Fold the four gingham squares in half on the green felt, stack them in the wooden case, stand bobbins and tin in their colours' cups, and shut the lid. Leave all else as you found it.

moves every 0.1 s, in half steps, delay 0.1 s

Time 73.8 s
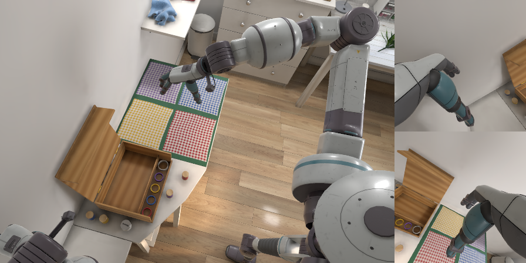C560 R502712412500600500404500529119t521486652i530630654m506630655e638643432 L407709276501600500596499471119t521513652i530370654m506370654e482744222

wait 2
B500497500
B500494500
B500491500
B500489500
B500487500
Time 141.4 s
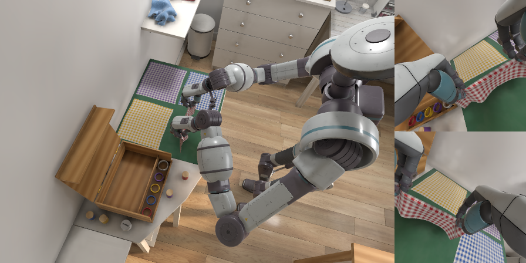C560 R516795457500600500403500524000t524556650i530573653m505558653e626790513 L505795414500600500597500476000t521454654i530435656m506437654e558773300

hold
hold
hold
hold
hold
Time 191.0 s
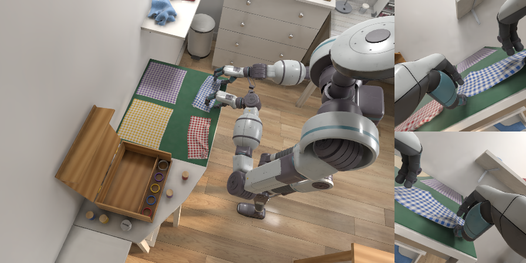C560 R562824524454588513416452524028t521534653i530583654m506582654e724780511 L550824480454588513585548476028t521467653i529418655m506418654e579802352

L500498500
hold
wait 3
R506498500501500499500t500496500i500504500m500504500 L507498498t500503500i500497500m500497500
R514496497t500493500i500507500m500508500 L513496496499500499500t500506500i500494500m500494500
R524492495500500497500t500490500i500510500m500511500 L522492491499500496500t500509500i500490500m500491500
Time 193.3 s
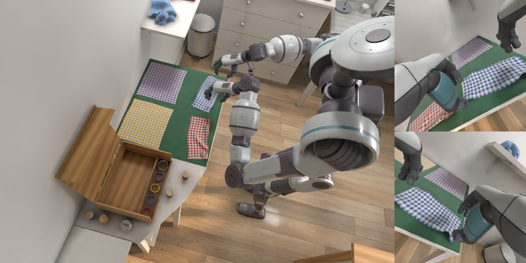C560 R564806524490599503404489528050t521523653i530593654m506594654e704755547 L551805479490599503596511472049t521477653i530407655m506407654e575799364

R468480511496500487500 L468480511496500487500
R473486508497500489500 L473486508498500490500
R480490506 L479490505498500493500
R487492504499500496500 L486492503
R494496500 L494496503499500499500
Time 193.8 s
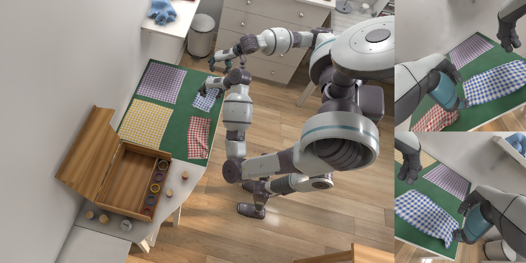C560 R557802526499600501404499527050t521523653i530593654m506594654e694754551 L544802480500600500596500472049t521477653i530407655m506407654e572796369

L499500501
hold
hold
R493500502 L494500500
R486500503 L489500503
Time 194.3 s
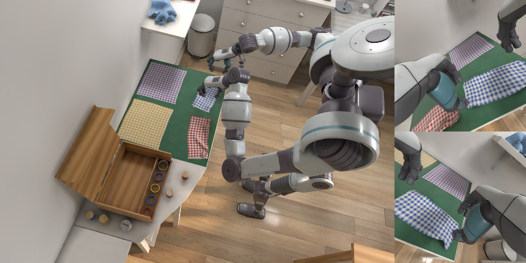C560 R557802526500600500404500527050t521523653i530593654m506594654e693754551 L543802481500600500596500472049t521477653i530407655m506407654e572796369

R477502506 L477502506
R469506509 L471504510500498500500e486490503
R458506512 L459506514e482488505
R449508512 L451508514e482488505
R444510515500498500500 L445512517e483490506
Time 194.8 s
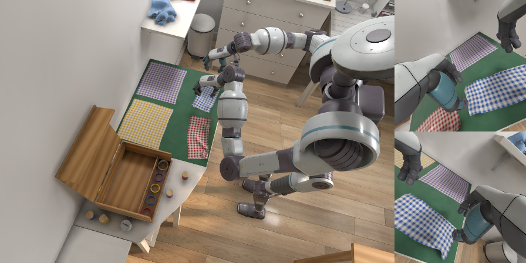C560 R548803528500600500404500527050t521523653i530593654m506594654e684760550 L535803483500600499596500473049t521477653i530407655m506407654e569794371

R442512517 L442512517503498500500e483488506
R442512517 L442514517
R441516515 L444514515
R441516515 L444516515
R442518514 L444516515501498501500
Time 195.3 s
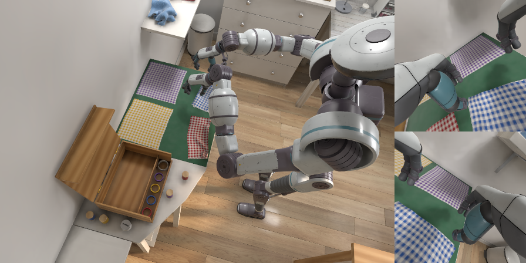C560 R531807532501600500403501526050t521523653i530593654m506594654e670766547 L519807488501600500597499474049t521477653i530407655m506407654e565791373

R444518515501498501500 L444518515
R444520515 L445518517e482484510
R444518518 L444520515
R444520515500500503500 L444520515
R442522517 L444522515
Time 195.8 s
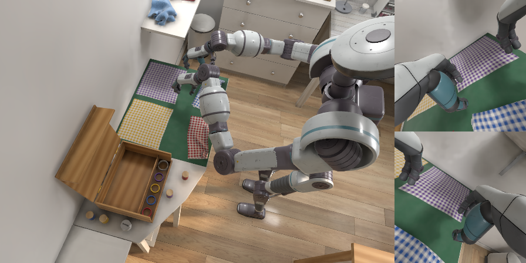C560 R518811536500600500403500525050t521523653i530593654m506594654e657771544 L506812491500600500597500475049t521477653i530407655m506407654e561787376

R442524517 L442522517
R442528517 L444528515
R444532515 L445530514
R452534512 L452532512501498501500e488486513
R463534509 L463534509
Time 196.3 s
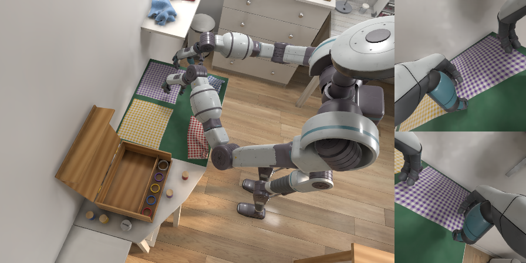C560 R504819539500600500403500525050t521523653i530593654m506594654e644774539 L492818495500600500597500475049t521477653i530407655m506407654e558783381

R475534509 L475536506
R483532506 L485532505
R492526503 L490524504
R496518501 L494518500
R497510500 L497510500
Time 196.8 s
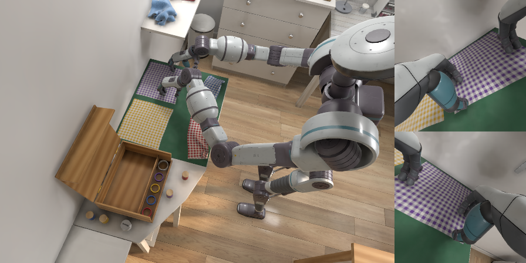C560 R499826541500600500403500525050t521523653i530593654m506594654e640777536 L488826496500600500597500475049t521477653i530407655m506407654e558782383

hold
hold
hold
R500502500
L500502500
R500504500 L500504500
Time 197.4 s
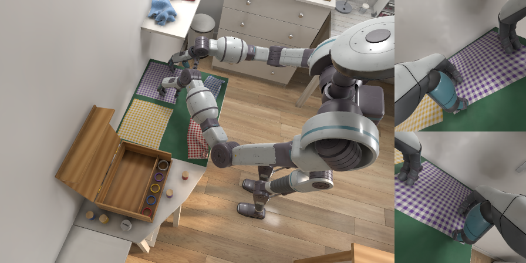C560 R499826541500600500403500525050t521523653i530593654m506594654e640777535 L488826496500600501597500476049t521477653i530407655m506407654e558783382

R500504500 L500506500
R500506500
R500504500 L500504500
R500504500 L500504500
R500504500 L500506500
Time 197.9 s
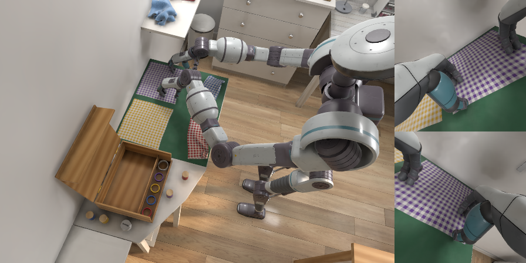C560 R499827541500600500403500525050t521523653i530593654m506594654e640777535 L488828496500600500597500476049t521477653i530407655m506407654e558783382

R500504500 L500504500
R500504500 L500506500
R500506500t500499500
Rt500499501
Lt501501500
hold
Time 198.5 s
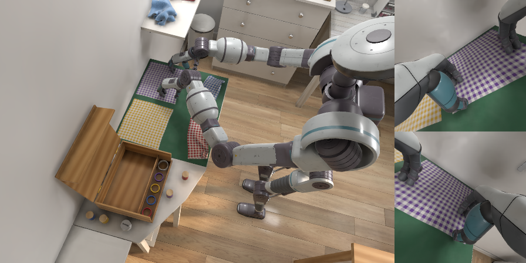C560 R499828541500600500403500525049t521524653i530593654m506594654e640777535 L488828496500600501597500475049t521477653i530407655m506407654e558783383

R500506500t500498500 Lt501502500
hold
R503504500 L503504500
R507504498 L507504498i501500499
R511504497t501497501 L511504497
R515504495 L515504495
R520504494 L518504495
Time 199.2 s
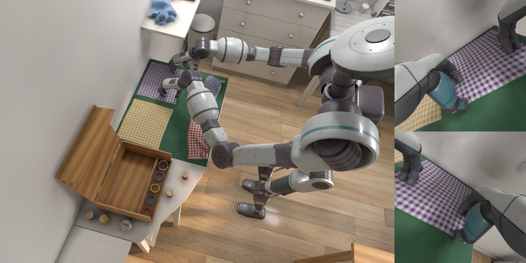C560 R501828540500600500403500525048t521525653i530593654m506594654e641777536 L489828495500600501597500475048t522476653i530407654m506407654e559784382

R523504494t501495500 L523504494t500504501i499500501
R525504494t501494500 L525504494
R527504495 L525506494
R527504495 L527506495499502501500t500505500
R525504494t500495501 L527506495
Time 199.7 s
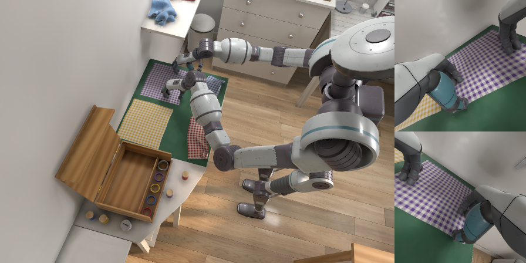C560 R507828539500600500403500525050t522523653i530593654m506594654e647777537 L495828494500600501597501475048t522475653i530407655m506407654e562787379

R524504492t499496501 L528506494t500506500
R525504494 L527506492
R525504494 L525506494
R527506495 L525506494
R524506495 L525506494
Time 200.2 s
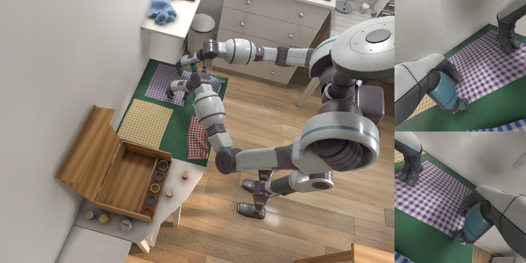C560 R513828537500600500403499525051t522522654i530593654m506594654e653777538 L501828492499600500597501475049t522477653i530407655m506407654e564789377

R521506495t499496500 L523506494t499505501
R518506495 L518506495
R515504495 L513506496
R511504500 L511506497
R507504501
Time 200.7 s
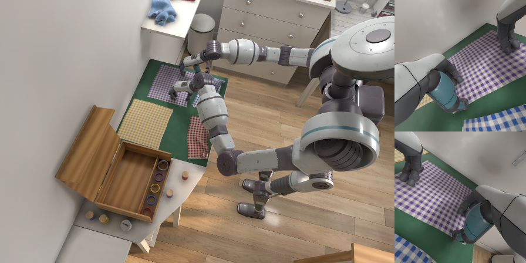C560 R516828536500600500403500525051t521522653i530593654m506594654e657777538 L505828491499600500597501475049t521477653i529407655m506407654e566791376

Rt500496500 L504506499t500505501
hold
hold
R501496501t500497500 L501498499499500499500t500505500
R503488503 L501490499
R501480504t500499500 L501482499t500503500
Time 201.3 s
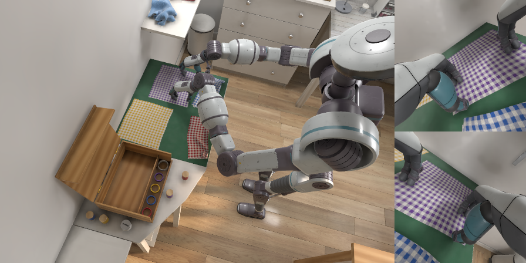C560 R517827536500600500403500525054t521519653i530593654m506594654e657777539 L505827491500600500597500475054t521481654i530407655m506407654e566791376

R500480503500500500500t500502500 L500480497t500497500
Rt500503500 L500488497t500496500
R500498500 Lt500496499
hold
hold
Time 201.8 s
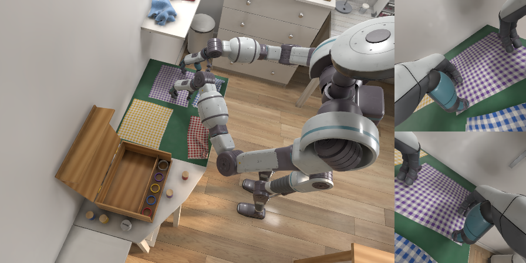C560 R517824537500600500403500525051t521522653i530593654m506594654e657776540 L505824491500600500597500475050t521478653i530407655m506407654e565791376

R497498500t500498500i500502500m500502500 L497498503t500501500i500498500m500498500
R493496502t500495500i500506500m500506500 L494496503t500505500i500495500m500495500
R489494503t500492500i500509500m500509500 L489494503t500508500i500491500m500491500
R485494505t500489500i500511500m500510500 L483494503t500511500i500489500m500490500
R477492506t500489500i500510500m500510500 L477490506t500512500i500489500m500489500
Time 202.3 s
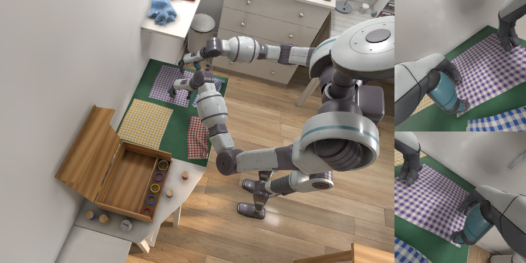C560 R515823537500600500403500525067t521515653i530602654m506602655e655776540 L503823491500600500597500475065t521485653i530399655m506399654e564789377

R473492508i500507500 L473490508t500508500
R470492508 L472494509
R470496508 L469496509
R470498508 L469498509
R472502509 L470500508e483484512
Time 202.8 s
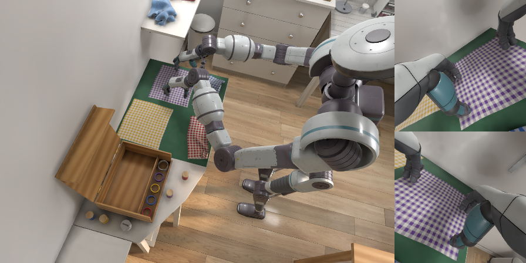C560 R508821539500600500403500525081t521507653i530609654m506609655e648776538 L496821494500600500597500475080t521492653i530392655m506391654e561786380

R470504508500502500500 L472504509e485484510
R469506509 L470504508
R473506508 L473506508500500500500
R479506507 L479508505
R487506504 L485506505
